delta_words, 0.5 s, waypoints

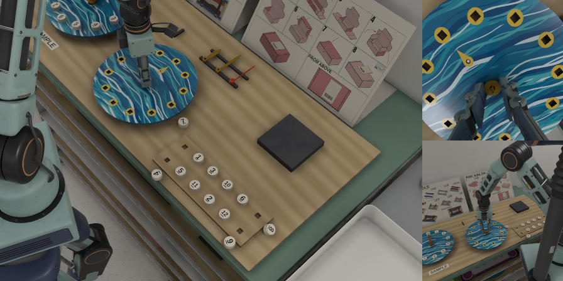R -176 1125 976, 0 100 0, 25 0 -97, 25. Base. Camera 1192, 0 83 56, 100 0 0

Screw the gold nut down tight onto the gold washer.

R right 1 down 1 near 1 tipnear 1 cw 61 tipright 1 close 10 B500500500
